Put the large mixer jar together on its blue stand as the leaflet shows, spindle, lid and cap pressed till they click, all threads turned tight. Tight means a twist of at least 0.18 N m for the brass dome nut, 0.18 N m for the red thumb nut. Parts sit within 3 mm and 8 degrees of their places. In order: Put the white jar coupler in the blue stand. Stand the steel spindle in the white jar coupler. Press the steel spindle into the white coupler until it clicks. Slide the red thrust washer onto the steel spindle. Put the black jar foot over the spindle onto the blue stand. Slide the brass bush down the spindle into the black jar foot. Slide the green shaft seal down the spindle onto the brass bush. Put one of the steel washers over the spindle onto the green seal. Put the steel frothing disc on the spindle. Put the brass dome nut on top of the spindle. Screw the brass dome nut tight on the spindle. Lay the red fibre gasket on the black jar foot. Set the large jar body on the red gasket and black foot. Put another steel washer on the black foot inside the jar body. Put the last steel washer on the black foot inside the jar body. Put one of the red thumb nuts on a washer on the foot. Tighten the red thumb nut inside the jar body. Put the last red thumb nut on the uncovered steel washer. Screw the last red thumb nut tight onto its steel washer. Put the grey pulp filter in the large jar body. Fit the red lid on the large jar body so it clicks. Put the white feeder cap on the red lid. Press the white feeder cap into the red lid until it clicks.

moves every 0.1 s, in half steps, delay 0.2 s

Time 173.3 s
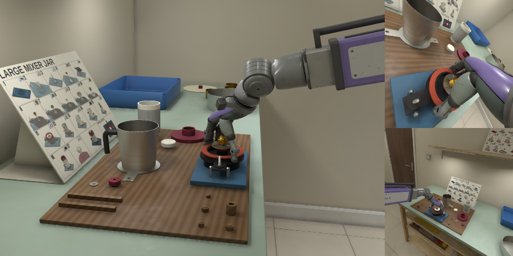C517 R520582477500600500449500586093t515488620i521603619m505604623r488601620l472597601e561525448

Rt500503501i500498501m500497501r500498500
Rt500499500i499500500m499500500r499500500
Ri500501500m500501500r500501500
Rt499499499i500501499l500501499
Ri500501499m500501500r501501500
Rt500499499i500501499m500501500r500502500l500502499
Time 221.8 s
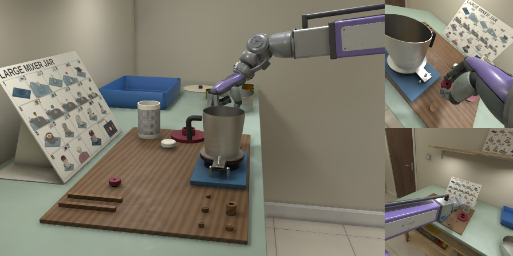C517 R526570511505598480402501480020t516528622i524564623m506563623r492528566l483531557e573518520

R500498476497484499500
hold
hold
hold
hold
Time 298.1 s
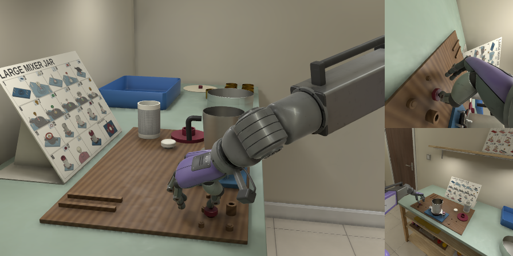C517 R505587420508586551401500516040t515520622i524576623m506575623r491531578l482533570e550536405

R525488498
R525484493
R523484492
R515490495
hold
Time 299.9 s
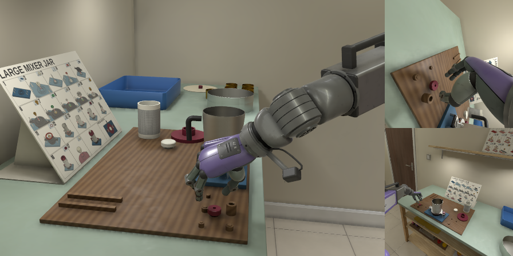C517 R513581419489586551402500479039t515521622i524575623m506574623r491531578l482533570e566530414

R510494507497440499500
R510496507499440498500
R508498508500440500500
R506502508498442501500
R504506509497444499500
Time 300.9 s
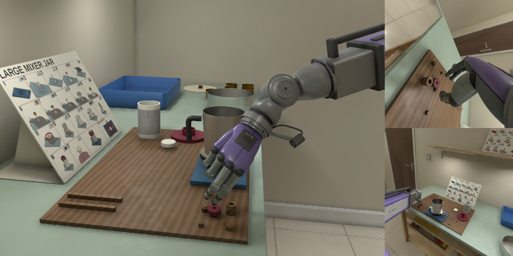C517 R515582420451585517469501405038t515521622i524575623m506574623r491531578l482533570e568530445

R503500501500498500500
hold
hold
hold
hold
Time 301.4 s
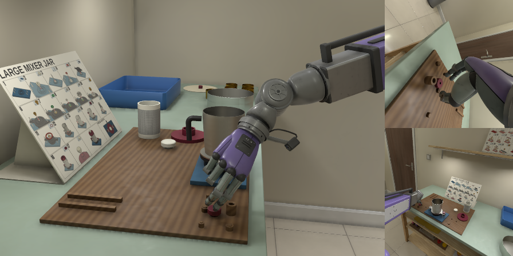C517 R515584420450586513476500403038t515521622i524575623m506574623r491531578l482533570e567532447

R500510500
R500522500
R500526500
R500524500
R501514502
hold
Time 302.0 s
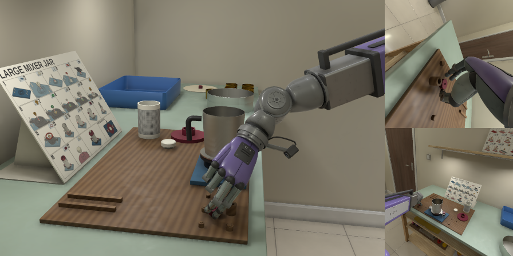C517 R515588420450586513476500403038t515521622i524575623m506574623r491531578l482533570e567536447

hold
Rt500501500i500497500m500499500
Rt500504500i500494500m500496500
Ri500493500m500496500
Rt500504500i500492500m500496500
Rt500504500i500492499m500496500
Ri500492499m500496500
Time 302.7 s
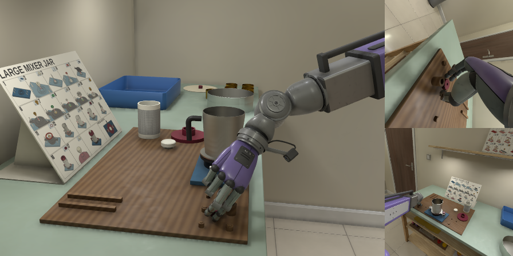C517 R515590420450586513476500403034t515523622i524572623m506572623r491531578l482533570e567537447

Rt500504500i500493499m500496500
Rt500499500i500499500m500496500
Rm500496500
Ri500501500m500496500
Rm500498500
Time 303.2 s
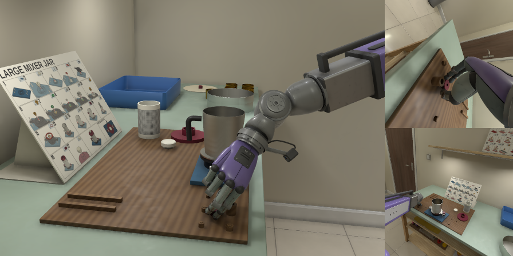C517 R515590420450586513476500403024t515526622i524565623m506566623r491531578l482533570e566537447

Rt500507498i500497499m500499499r500500499
Rt501514497i499494499m500497498r500499496l501499497
Rt501517495i499491498m500494497
Rt501512497i499493499r500499496l502499496
Rt501510498m500494498r500499496l502500496
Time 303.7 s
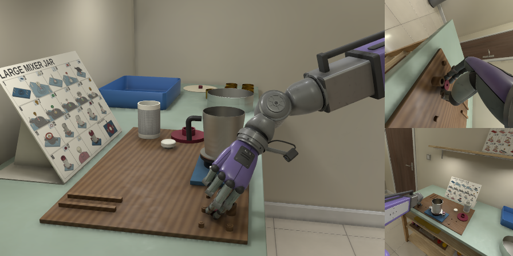C517 R515590420450586513476500403022t515527621i524564623m506564623r491531578l482532569e566537447

Rr500499496l502500496
Rt501509498i499494499r500499496l501499496
Ri499495499r500499496l500499496
Rt502510497m500495498r500499496l500499496
Rr500499496
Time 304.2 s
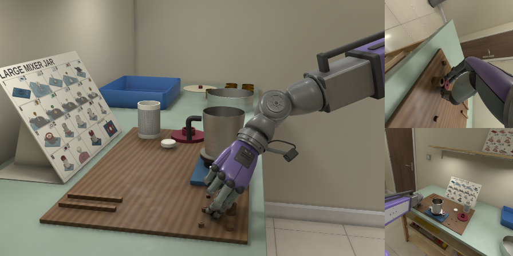C517 R515590420450586513476500403022t515527622i524563623m506564622r491530572l484532563e567537447

Rr500499496l500500498
Rr500500496l500501498
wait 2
R501480502r500500497
R501460506500504500500
R503444521500514500500
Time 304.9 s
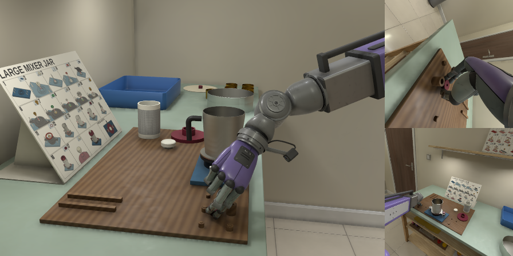C517 R515590420450586513476500403022t515527622i523563623m507563622r492528566l483531556e566537447

R505436537500526500500
R507442551500536500500
R507454560500542500500t501512497
R508466562500544500500t501514496i499494498m499494498
R509472564501546502500t501515495i499493498
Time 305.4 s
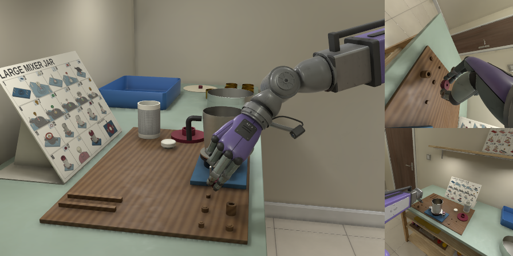C517 R515578426452586520462500407022t515526622i523563623m507563622r492528564l483531556e571525449

R509478564501546502500
R507480565500546500500
R507484565502544499500t502513496m500493497
R505488561503542501500
R505496550503536501500
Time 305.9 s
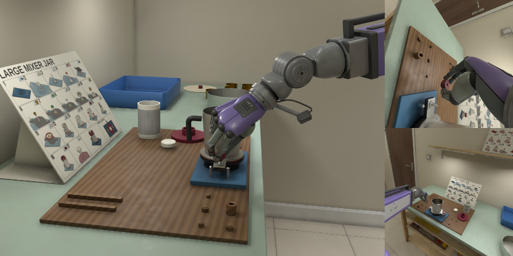C517 R518570443464586536428500430021t515528621i524564623m506564623r492528564l483531556e578519452

R503504536502526499500
R502504519t502513497i499489498m500497500
R501500508500504500500t502511497i499490498m500498500
Rt502508498i499491498m500499500
Ri498492498
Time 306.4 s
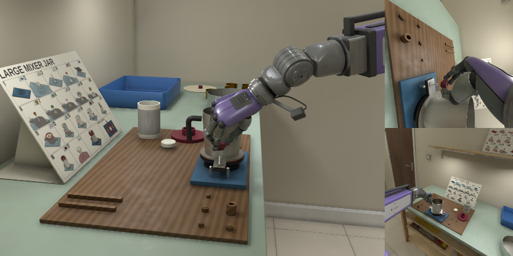C517 R519569456478586546410500456018t514529621i524565623m506560621r492528564l483531556e578519453

Rt503509498
hold
R503500501
hold
hold
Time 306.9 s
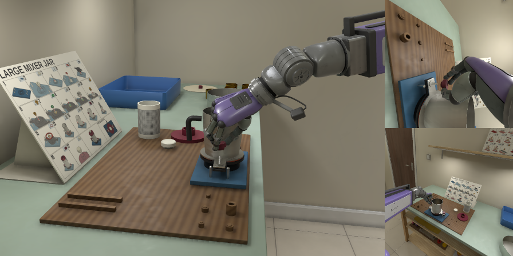C517 R519569456478586546410500457018t514529622i524564623m506560622r492528564l483531556e578519453

hold
R501500502502504504500
R501502502506508508500
R503504501507510512500
R503506501507510512500
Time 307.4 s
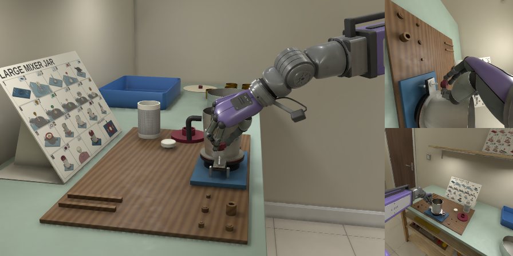C517 R519569456478585547409500458018t514529622i524564623m506560622r492528564l483531556e578519453

R502506499507510512500
R500504500507510512500
R501506502507510512500
R502506499509508511500
R502504499509508509500t504509497i498491498m500501500
